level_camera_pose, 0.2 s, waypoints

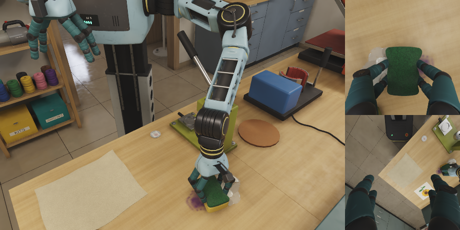R -248 233 535, 0 100 0, 99 0 -13, 112, tips 19 -66 131, 19 66 131, -19 66 131, -19 -66 131. L 106 599 418, 6 98 -17, -94 0 -35, 47, tips 19 32 132, 19 -31 132, -19 -31 131, -19 33 131. Camera 620, 0 62 79, 100 1 0
R438558384500600500599500487112t500500500i500500500m500500500r500500500 L527650355506598483406500465047t500500500i500500500m500500500r500500500

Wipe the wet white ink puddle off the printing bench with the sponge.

L529651356506598484407500464033t500497500i500505499m500504499r500494500
